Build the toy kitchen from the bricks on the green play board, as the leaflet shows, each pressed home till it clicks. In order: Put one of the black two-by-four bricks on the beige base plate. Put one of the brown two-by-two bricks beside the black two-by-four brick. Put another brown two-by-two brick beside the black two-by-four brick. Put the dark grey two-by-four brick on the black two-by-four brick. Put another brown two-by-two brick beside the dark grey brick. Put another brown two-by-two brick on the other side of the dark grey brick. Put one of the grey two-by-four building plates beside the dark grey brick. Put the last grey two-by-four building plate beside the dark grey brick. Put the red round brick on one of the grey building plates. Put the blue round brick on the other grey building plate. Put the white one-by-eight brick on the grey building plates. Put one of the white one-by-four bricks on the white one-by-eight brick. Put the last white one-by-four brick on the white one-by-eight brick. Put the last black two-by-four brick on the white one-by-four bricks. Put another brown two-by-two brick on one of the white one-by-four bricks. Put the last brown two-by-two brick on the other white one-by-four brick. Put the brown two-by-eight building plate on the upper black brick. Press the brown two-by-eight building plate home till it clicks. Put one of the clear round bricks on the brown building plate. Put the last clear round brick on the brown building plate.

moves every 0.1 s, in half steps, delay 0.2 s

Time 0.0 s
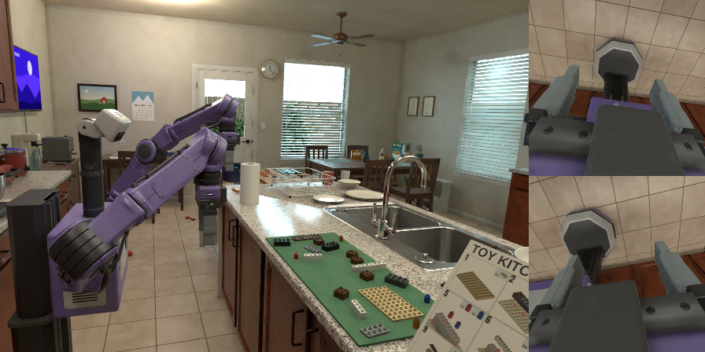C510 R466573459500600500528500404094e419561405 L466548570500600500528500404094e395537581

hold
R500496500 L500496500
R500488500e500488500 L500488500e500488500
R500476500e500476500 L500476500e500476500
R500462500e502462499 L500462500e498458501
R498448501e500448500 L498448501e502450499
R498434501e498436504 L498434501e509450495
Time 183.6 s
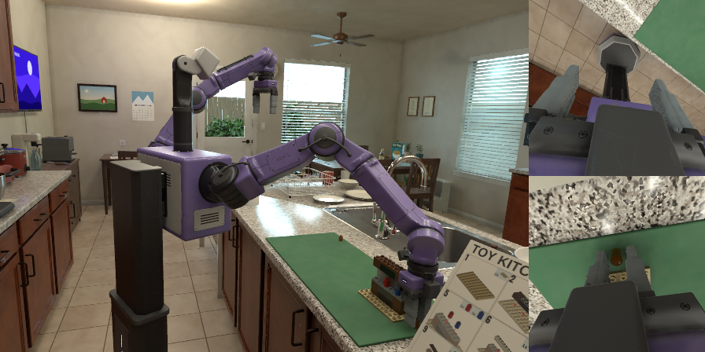C510 R596622452500600500405500468025e541515487 L498499629500600500567500425094e430488608

hold
R500496500
R500478500
R500452500
R498414501
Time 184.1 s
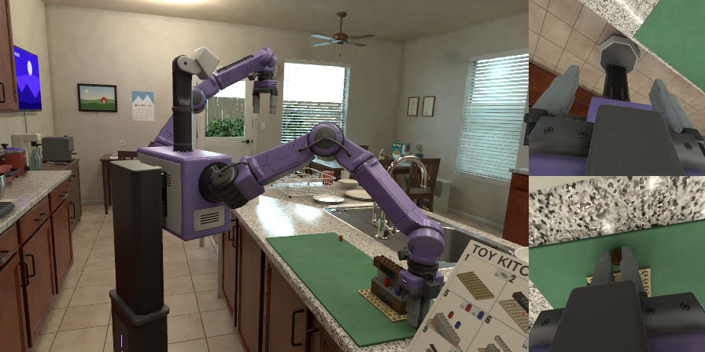C510 R596622452500600500405500468014e541515487 L498499629500600500567500425094e430488608

R499384505
R497366515
R496364533
R494378557e454442552
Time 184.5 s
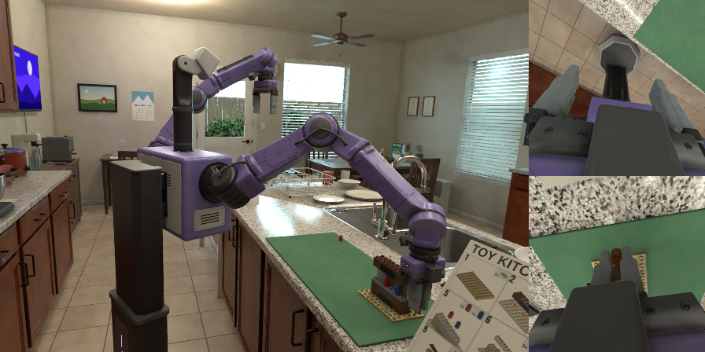C510 R597607452500600500405501468014e536507490 L498499629500600500567500425094e430488608

R494402573
R495446570
R496484556
R497506534
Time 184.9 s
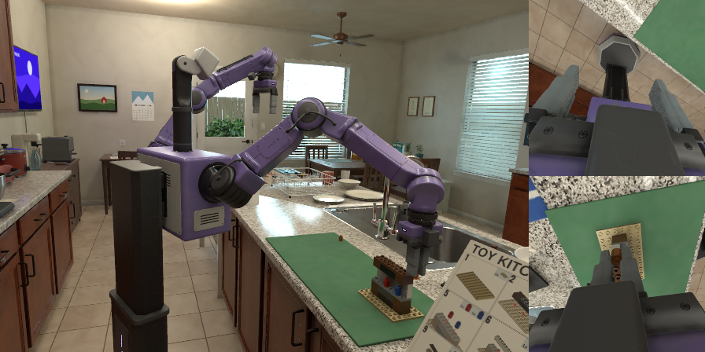C510 R596592460500600500405500468014e531500495 L498498629500600500567500425094e430488608

hold
hold
hold
hold
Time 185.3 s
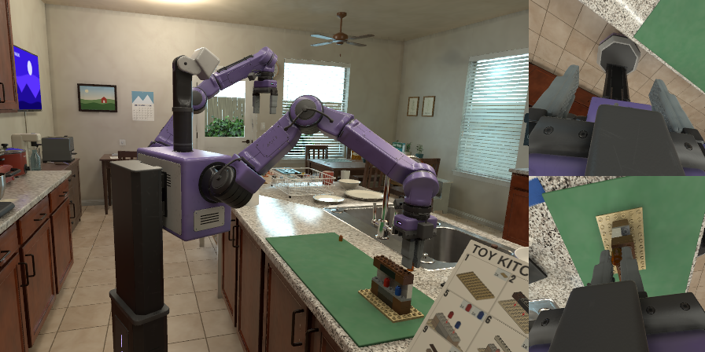C510 R596591466500600500405500468014e529498500 L498499629500600500567500425094e430488608

hold
hold
hold
R499502498
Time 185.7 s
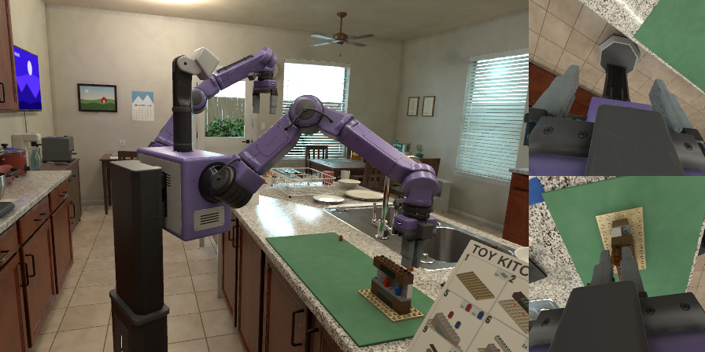C510 R595591466500600500405500468014e529498500 L498499629500600500567500425094e430488608

R499504498
R497506499
R498510501
R498514501
R500514500
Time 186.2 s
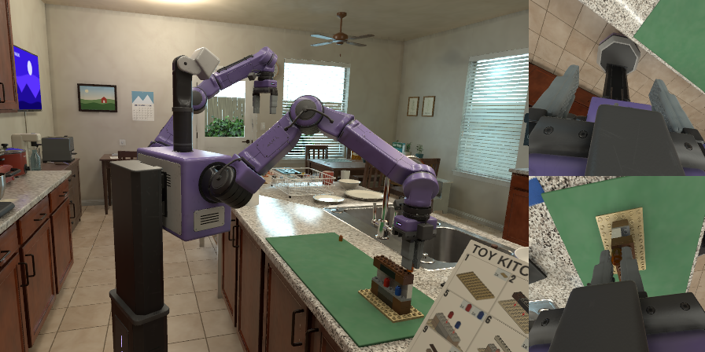C510 R595592466500600500405500468014e529498500 L498499629500600500567500425094e430488608

hold
R500504500
hold
R500500500
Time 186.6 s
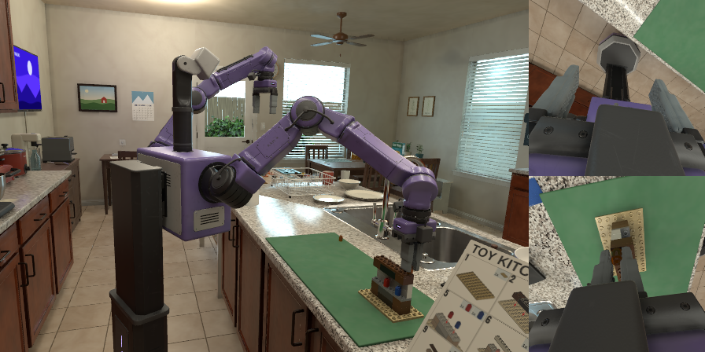C510 R595594466500600500405500468014e530499500 L498498629500600500567500425094e430488608

hold
hold
R500500500500500500522
hold
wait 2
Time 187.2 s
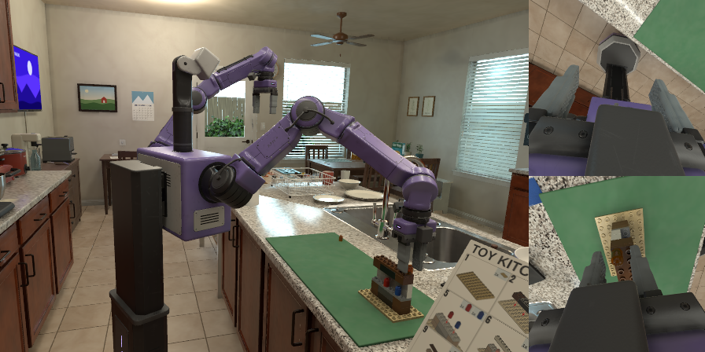C510 R595594466500600500405500468036e530499500 L498499629500600500567500425094e430488608

R499486505
R498466513
R496456544500496500500
R491466591500490500500
R485488634500486500500
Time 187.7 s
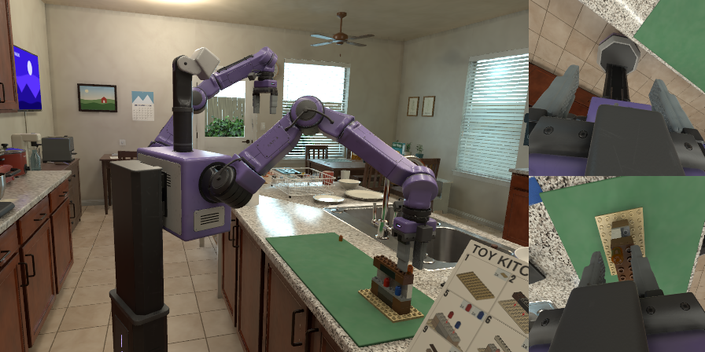C510 R595592466500600500405500468036e529498500 L498499629500600500567500425094e430488608

R482510659500482500500
R482524668500482500500
R481532671500482500500
R481534671500482500500
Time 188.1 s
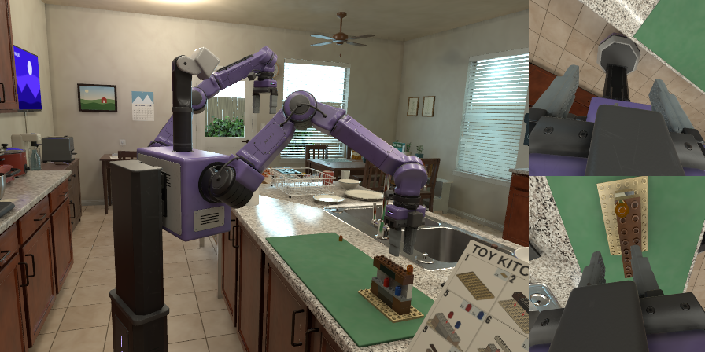C510 R594589483500600500407500463036e524495509 L498498629500600500567500425094e430488608

R481536671501480502500
R480536669501480502500e481520578
R481536671501480502500
R481536671502482499500
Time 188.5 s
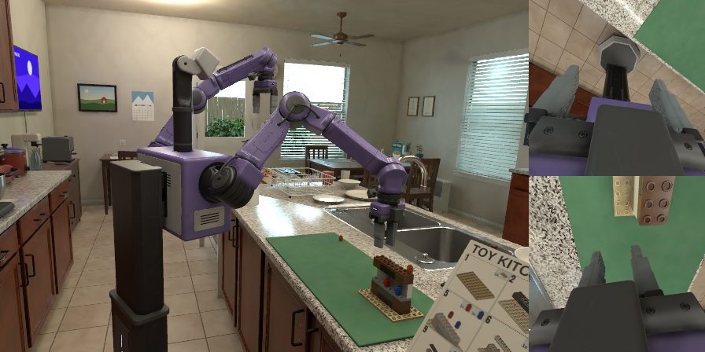C510 R591594509500600499411500454036e520495521 L498499629500600500567500425094e430488608

R481536671502482499500
R481536671502482499500
R481536671501480502500
R481536671501480502500
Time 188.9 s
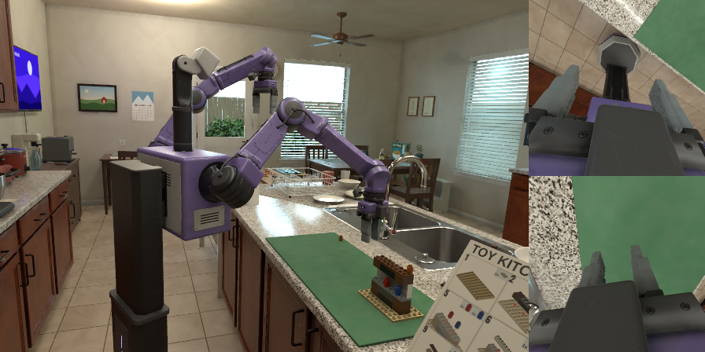C510 R589599535500600499416500445036e517499533 L498499629500600500566500425094e430488608

R481536671503480501500
R480536672502482499500
R481534671502482499500
R481534666502482499500
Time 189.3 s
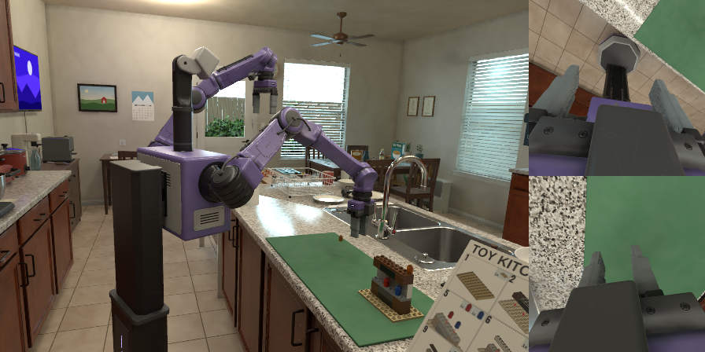C510 R586605564500600499423499436036e516509544 L498499629500600500567500425094e430488608

R482534659502482499500
R485536636502484499500
R489538604502488499500
R494534566502492499500
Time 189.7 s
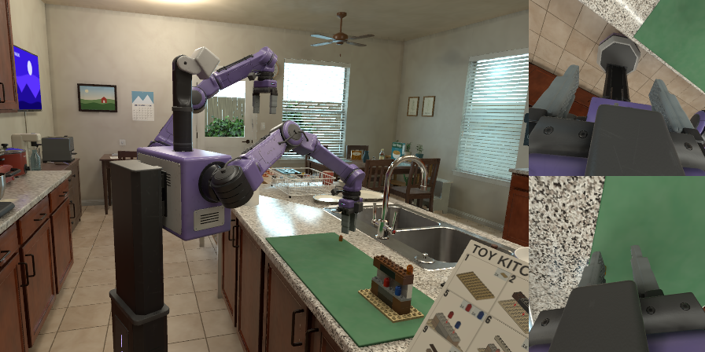C510 R583610586500600500429500429036e517518550 L498499629500600500567500425094e430488608

R499522533
R501512513
hold
hold
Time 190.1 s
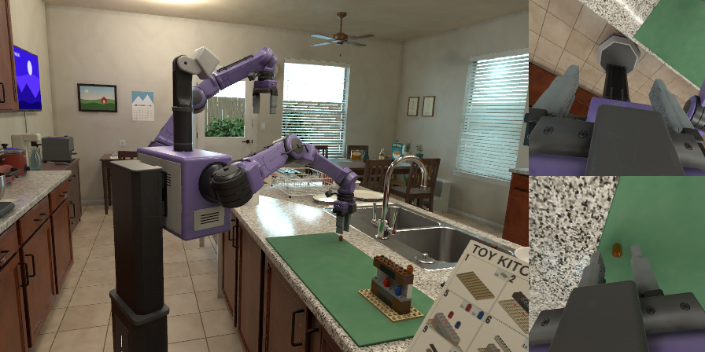C510 R582615600500600500433500426036e519528553 L498499629500600500567500425094e430488608

R500500500
hold
R498504501500500500492
R494516501
R492528502
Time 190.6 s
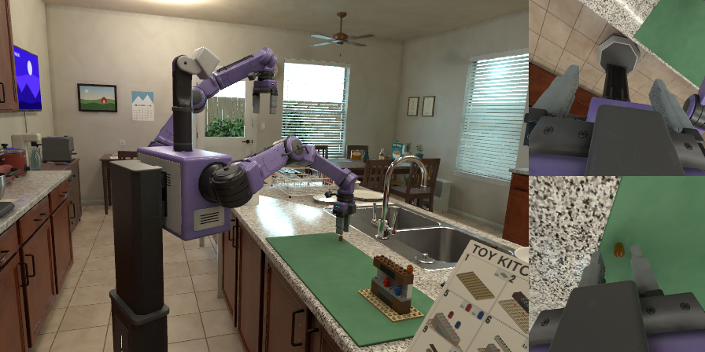C510 R582616600500600500433500425036e519529554 L498499629500600500567500425094e430488608

R492538502
R496536500
R498524501
hold
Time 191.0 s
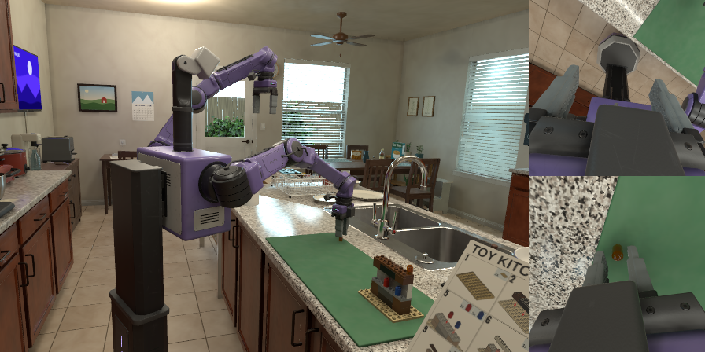C510 R581621601500600500433500425028e519531554 L498499629500600500567500425094e430488608

hold
hold
hold
R500500500500500500472
hold
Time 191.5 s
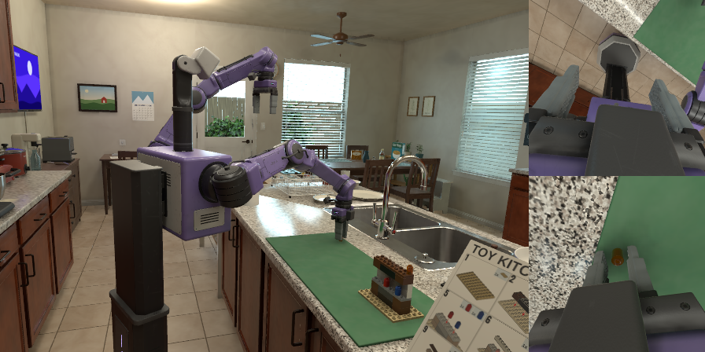C510 R581622601500600500433500425028e520532554 L498499629500600500567500425094e430488608

hold
hold
R500486496
R500462493
R501440467500504500500
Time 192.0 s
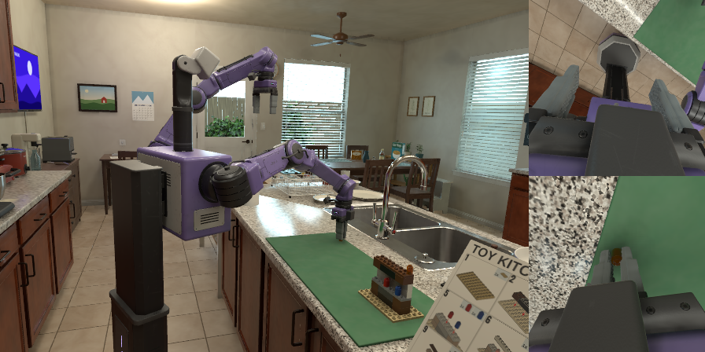C510 R581622601500600500433500425014e520532554 L498499629500600500567500425094e430488608

R504426424500510500500
R506428379498516501500
R506438348498522501500
R506450332498524501500
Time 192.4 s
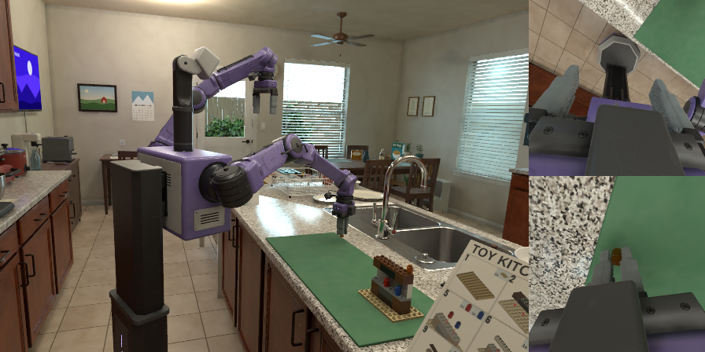C510 R581616597501600500432501426014e518525553 L498499629500600500567500425094e430488608

R508458327498524501500
R507460325499524503500
R507460325499524503500
R507460325500524500500
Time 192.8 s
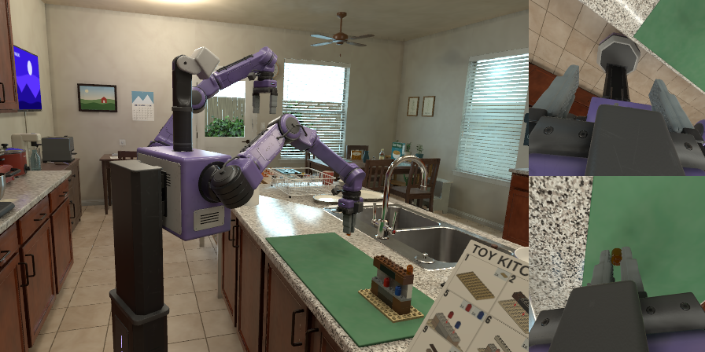C510 R582607573501600500424501435014e515509545 L498499629500600500567500425094e430488608

R508462324500524500500
R508462324498524501500
R508462324498524501500
R508462324498524501500
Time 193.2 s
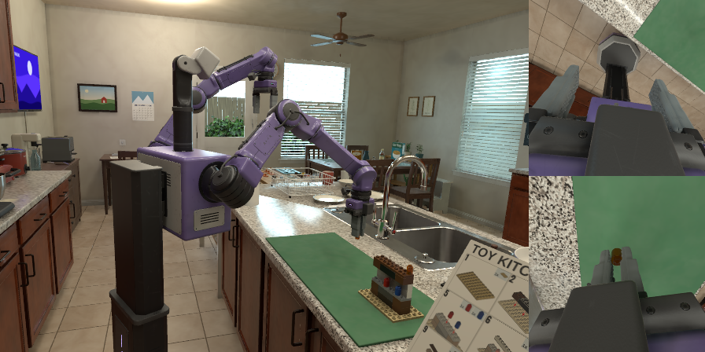C510 R584601547500600501417501445014e514499535 L498499629500600500567500425094e430488608

R508462324498524501500
R507462329498524501500
R508464335498522501500
R505476358498520501500
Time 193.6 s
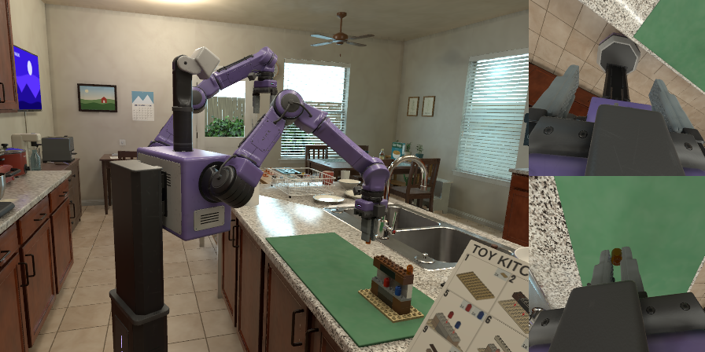C510 R585595520500600501410500456014e515493523 L498499629500600500567500425094e430488608

R504494389500516500500
R503506426e515504478
R502508460499506498500e509506492
hold
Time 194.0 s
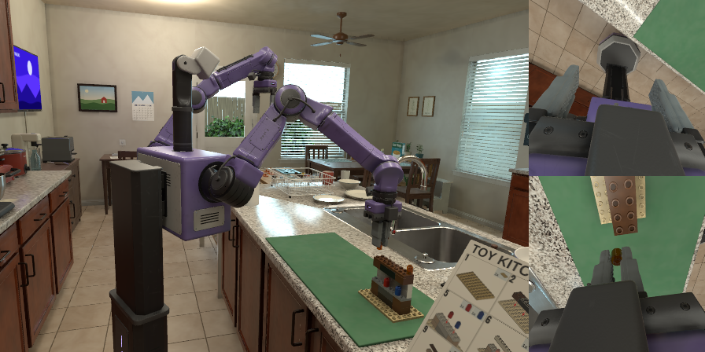C510 R586590497500600501406500466014e517490513 L498498629500600500567500425094e430488608

hold
hold
hold
hold
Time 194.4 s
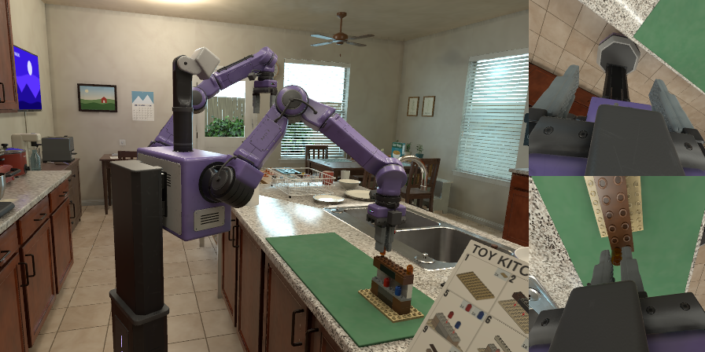C510 R586591492500600500405500468014e518491512 L498499629500600500567500425094e430488608

R502502499
R502506499
R500506500
R500508500
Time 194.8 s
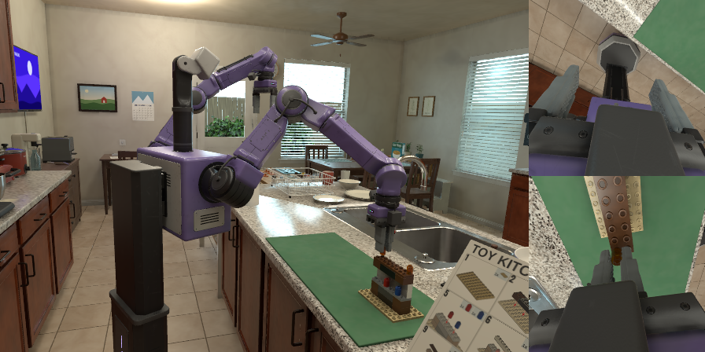C510 R586592492500600500405500468014e519491512 L498499629500600500567500425094e430488608

R499512498
R499514498
R497514499
hold
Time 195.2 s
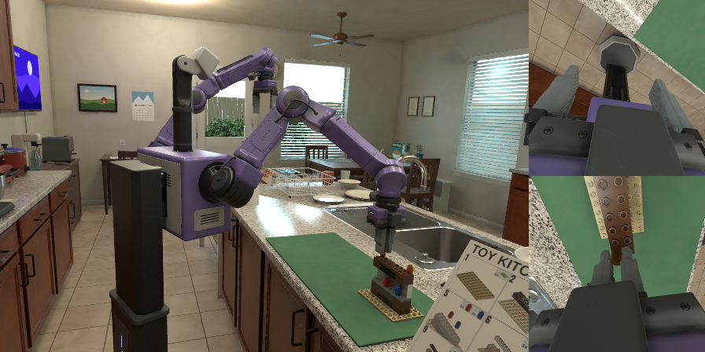C510 R586593492501600500405501468014e519491512 L498498629500600500567500425094e430488608

R500512500499500503500
hold
hold
hold
